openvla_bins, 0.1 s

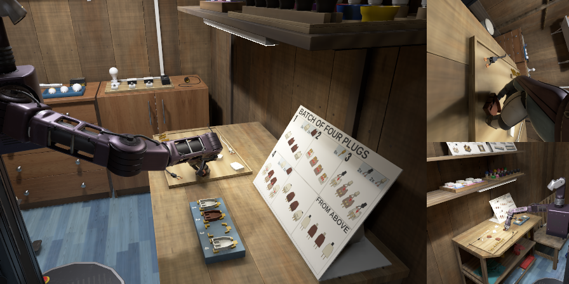R -39 102 1122, 31 61 73, -80 -24 54, 20, tips 12 16 105, 12 61 105, 5 37 61, -9 34 54, -18 33 49. Base. Camera 587, -2 -91 -42

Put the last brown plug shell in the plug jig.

128 125 127 128 128 128 16 128 129 128 128 128 128 128 128 128 128 128 127 128 128 128 128 128 128
